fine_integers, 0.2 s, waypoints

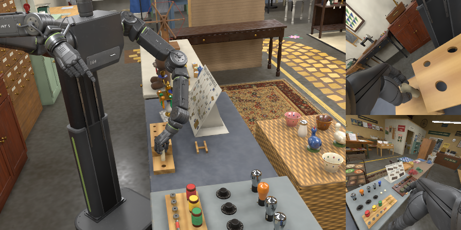R 502 -361 623, 21 44 -87, 90 -44 0, 53, tips 12 -5 104, 12 84 105, 5 37 62, -8 34 55, -18 33 50. L 389 44 76, 0 0 -100, 51 86 0, 14, tips 13 -23 105, 20 -51 105, 5 -48 105, -8 -34 55, -18 -33 50. Base. Camera 1315 -928 961, -58 67 -46, 78 63 -7
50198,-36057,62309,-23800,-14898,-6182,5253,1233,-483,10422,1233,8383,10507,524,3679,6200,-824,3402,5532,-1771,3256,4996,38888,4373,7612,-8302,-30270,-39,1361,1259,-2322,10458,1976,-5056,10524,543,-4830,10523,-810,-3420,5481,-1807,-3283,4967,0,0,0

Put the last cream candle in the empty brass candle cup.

50182,-35941,62351,-23804,-14899,-6175,5269,1169,-623,10413,1170,8297,10504,525,3694,6118,-826,3405,5530,-1798,3306,4942,38888,4373,11612,-8302,-30268,-34,0,1359,-3722,10058,1877,-4356,10324,436,-4241,10202,-808,-3421,5172,-1697,-3383,4663,4,-20,-14
